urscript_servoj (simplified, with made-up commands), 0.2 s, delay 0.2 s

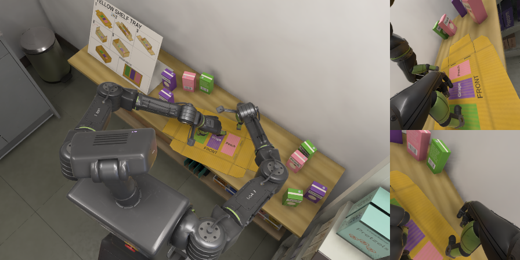R joints 71 16 -89 59 62 -50 29, 618 -52 834, -12 -4 -99, 92 38 -13, 29, tips 16 17 107, 16 77 107, 6 44 75, -10 41 66, -22 39 60. L joints 68 28 -94 94 51 -46 15, 494 20 832, 11 13 -99, -51 86 5, 29, tips 16 -17 107, 16 -78 107, 6 -44 75, -10 -40 66, -21 -39 59. Torso joints 458. Base. Camera -95 -288 2116, 39 26 -88, 53 -85 -1
right: servoj([1.2318, 0.2747, -1.5506, 1.0366, 1.0770, -0.8716, 0.5091])
right: rq_move(178)
right: set_thumb([0.016, 0.017, 0.107])
right: set_index([0.016, 0.077, 0.107])
right: set_middle([0.006, 0.044, 0.075])
right: set_ring([-0.010, 0.041, 0.066])
right: set_little([-0.022, 0.039, 0.060])
left: servoj([1.1840, 0.4860, -1.6437, 1.6356, 0.8862, -0.7969, 0.2663])
left: rq_move(178)
left: set_thumb([0.016, -0.017, 0.107])
left: set_index([0.016, -0.078, 0.107])
left: set_middle([0.006, -0.044, 0.075])
left: set_ring([-0.010, -0.040, 0.066])
left: set_little([-0.021, -0.039, 0.059])
set_torso([0.458])
set_base([0.000, 0.000, 0.0000])

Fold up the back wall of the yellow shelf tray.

right: servoj([1.2313, 0.2699, -1.5508, 1.0323, 1.0705, -0.8693, 0.5110])
right: rq_move(177)
right: set_ring([-0.010, 0.040, 0.067])
left: servoj([1.2066, 0.4471, -1.7178, 1.7113, 0.9312, -0.7166, -0.0044])
left: rq_move(177)
set_base([0.000, 0.000, 0.0001])
